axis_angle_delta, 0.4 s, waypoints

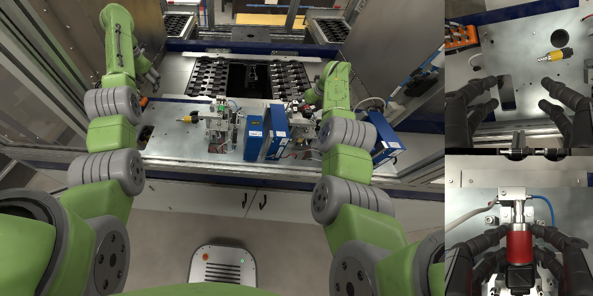R 788 -354 140, 38 -4 -92, 0 -100 4, 28, tips 18 -21 146, 18 23 146, -18 24 146, -18 -23 146. L 726 391 261, 17 5 -98, -17 -98 -8, 60, tips 18 38 146, 18 -38 146, -18 -38 146, -18 38 146. Camera 110 6 698, 58 5 -82, 9 -100 0

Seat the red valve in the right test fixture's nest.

right position: 0.1 0.0 -1.7; rotation: 0.13 -0.99 0.00 0.4; gripper: 1.3; thumb: 0.0 2.0 -0.8; index: 0.1 -3.1 -1.4; middle: 0.1 -3.2 -1.4; ring: 0.1 3.1 -1.4
left position: -0.1 0.1 0.0; rotation: -0.98 0.20 0.04 0.1; gripper: 6.1; thumb: 0.0 0.0 0.0; index: 0.0 0.0 0.0; middle: 0.0 0.0 0.0; ring: 0.0 0.1 0.0
